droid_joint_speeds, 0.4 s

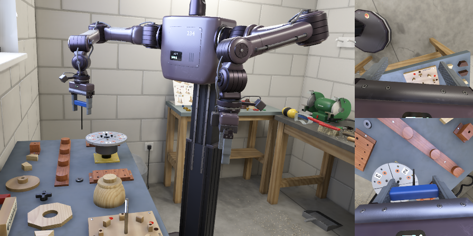R joints 94 79 -104 118 -80 -5 -56, 377 -353 230, 0 -1 -100, 7 -100 1, 79. L joints 120 68 -133 105 -73 6 66, 439 380 253, 0 0 -100, 84 54 1, 110. Torso joints 915. Base. Camera 1192 745 552, -79 -56 -25, -59 80 7

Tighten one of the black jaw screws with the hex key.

[-0.07, -0.10, 0.07, 0.35, -0.03, -0.07, -1.48, 0.37, 0.00, 0.00, 0.00, 0.00, 0.00, 0.00, 0.00, 0.00, 0.000, 0.000, 0.000, 0.000]
